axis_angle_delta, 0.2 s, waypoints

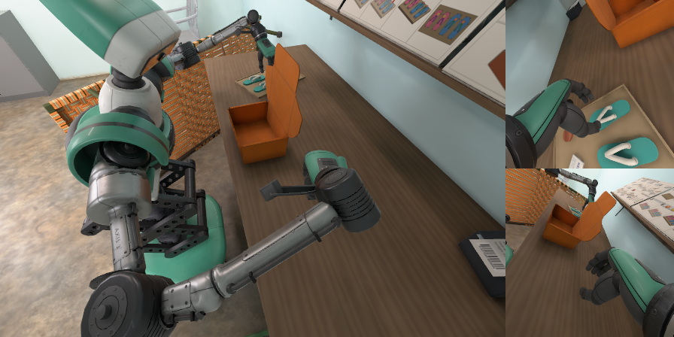R 489 -319 960, 7 25 -97, 27 93 26, 38, tips 15 20 124, 21 73 125, 3 74 125, -12 74 122, -28 76 109. L 567 393 878, 0 -1 -100, -45 89 0, 48, tips 15 -16 124, 24 -79 125, 6 -79 125, -9 -40 66, -21 -39 60. Base. Camera 317 -602 1369, 10 65 -75, 98 -20 -4

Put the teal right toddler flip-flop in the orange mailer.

right position: 0.0 0.0 0.0; thumb: 0.0 0.0 0.0; middle: 0.0 0.0 0.0; little: 0.0 0.0 0.0
left position: -0.1 0.3 -1.9; rotation: 0.51 0.35 0.79 0.1; gripper: 5.0; thumb: 0.0 0.2 0.0; index: 0.0 -0.1 0.0; middle: 0.0 -0.1 0.0; ring: -0.1 0.0 0.1; little: 0.0 0.0 0.1
base: 0.0 0.0 0.0
